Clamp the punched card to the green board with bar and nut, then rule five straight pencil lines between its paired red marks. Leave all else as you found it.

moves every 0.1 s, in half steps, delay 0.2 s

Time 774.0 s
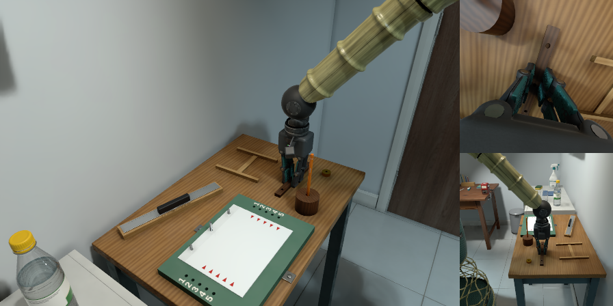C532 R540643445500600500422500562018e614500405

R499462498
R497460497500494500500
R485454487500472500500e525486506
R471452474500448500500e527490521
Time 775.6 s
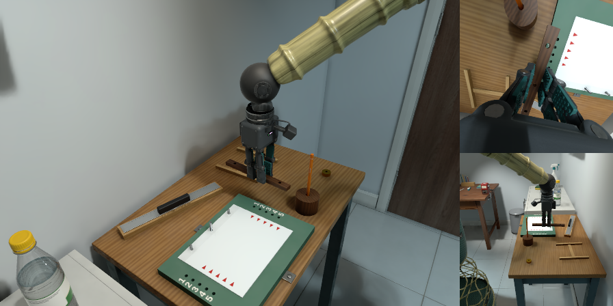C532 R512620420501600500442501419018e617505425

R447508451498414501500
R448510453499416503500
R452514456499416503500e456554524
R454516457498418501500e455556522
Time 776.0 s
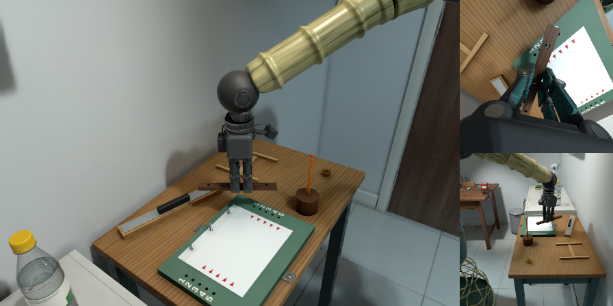C532 R501621410501600500502500400018e608515431

R459520463498426501500e456552515
R465520467500438500500e464544508
R473520475501454502500
R480518480499466503500
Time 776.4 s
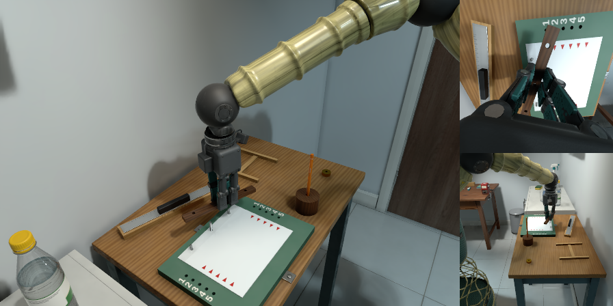C532 R491624402501600500558500419018e598527434

R486514489498476501500
R492510493500484500500
R496504495500492500500
hold
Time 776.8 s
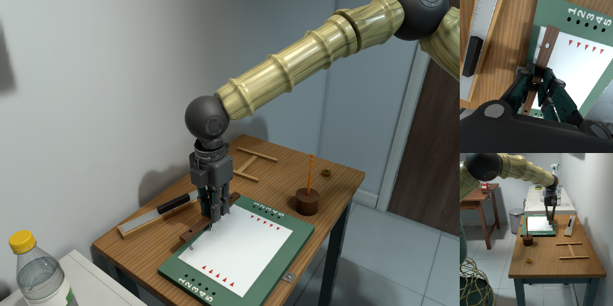C532 R486628397500600500578500438018e593533435

R500500500
hold
hold
hold
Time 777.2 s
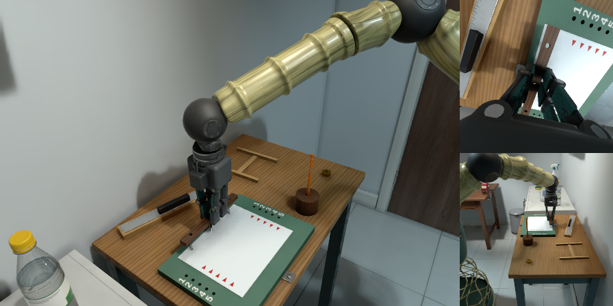C532 R485629397500600500581500441018e592534435

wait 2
R497500499
R495502498
hold
R500504500
R500508500
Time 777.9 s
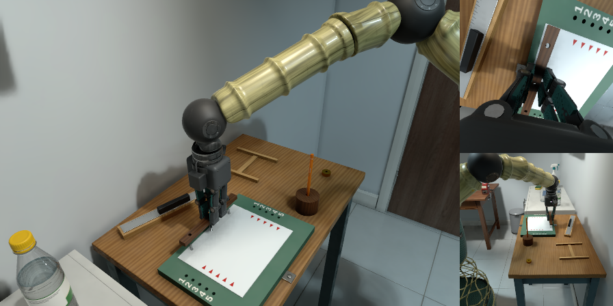C532 R485629397500600500581500441018e592534435

R500510500
R500512500
R500510500
R500510500
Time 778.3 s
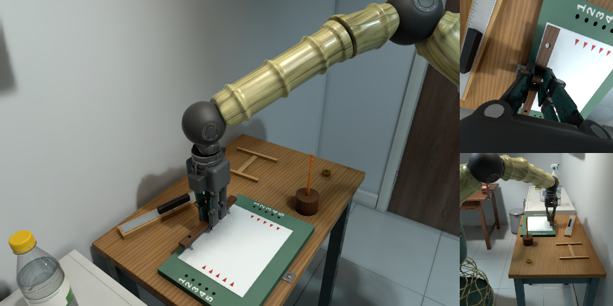C532 R485631397500600500581500441018e591535435

R500510500
R502510499
R502510499
R500510500
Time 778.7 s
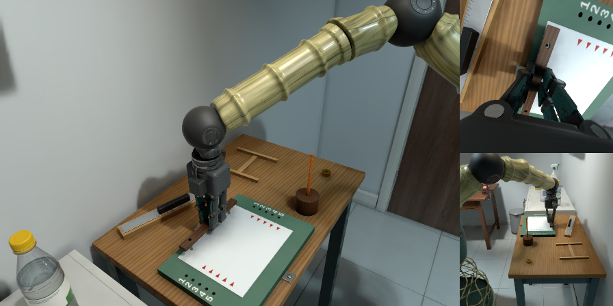C532 R484633397500600500581500441018e591536435

R500512500
R500512500
R500510500
R499510498
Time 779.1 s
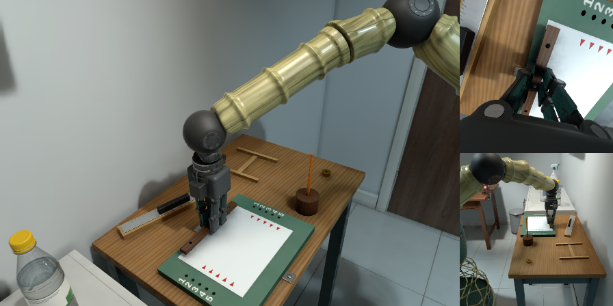C532 R485636397500600500581500441018e590537435

R499508498
hold
hold
R500498500500500500511
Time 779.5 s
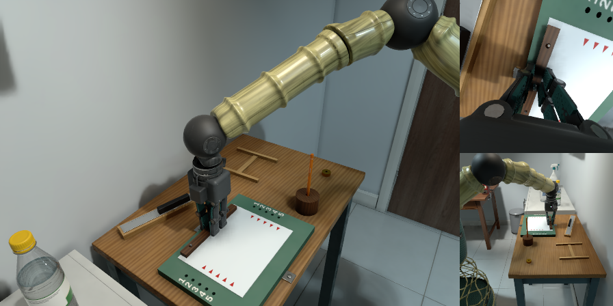C532 R484638397500600500580500441018e589537434

R500494500500500500516
hold
hold
hold
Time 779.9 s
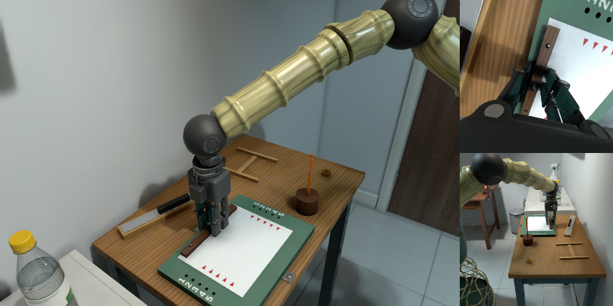C532 R484637397500600500580500441034e590537434

R500498500
R502486499e504498505
R502474499e509492505
R500462500e509488500
R503458503500498500500
